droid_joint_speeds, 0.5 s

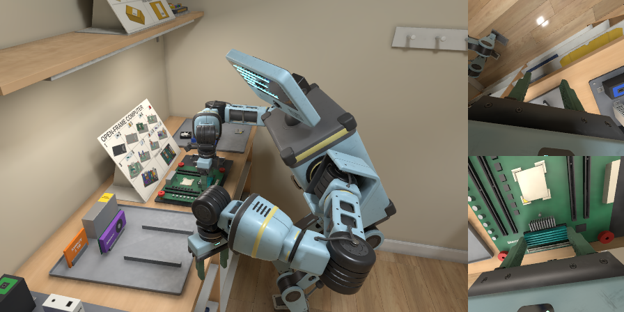R joints 120 29 -82 113 -89 97 -76, 442 -87 49, -1 0 -100, -33 -94 0, 79. L joints 142 74 -97 109 -81 99 -27, 459 411 112, 1 0 -100, 89 46 1, 58. Torso joints 318. Base. Camera 492 1002 786, -12 -86 -50, -99 13 2

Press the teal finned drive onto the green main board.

[-0.01, 0.01, -0.08, -0.01, -0.05, -0.07, -0.02, 0.37, 0.01, -0.01, 0.01, -0.02, 0.01, 0.01, 0.00, 0.48, -0.007, 0.000, 0.000, 0.000]
